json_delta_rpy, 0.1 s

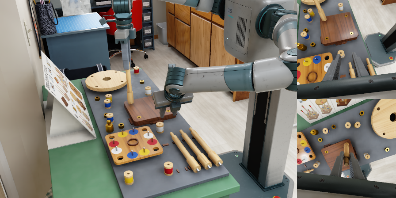R 630 -40 226, 0 0 -100, -48 -88 0, 19. L 553 237 123, -10 -60 -79, -99 10 5, 37. Base. Camera 916 1204 749, -25 -84 -48, -95 31 -5

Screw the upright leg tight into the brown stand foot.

{"right": {"position": {"x": -0.1, "y": -0.3, "z": -0.1}, "rotation": {"roll": 0.0, "pitch": 0.0, "yaw": -12.0}, "grip": 0.00}, "left": {"position": {"x": -6.6, "y": 16.8, "z": -0.8}, "rotation": {"roll": 3.8, "pitch": -0.5, "yaw": 0.5}}}
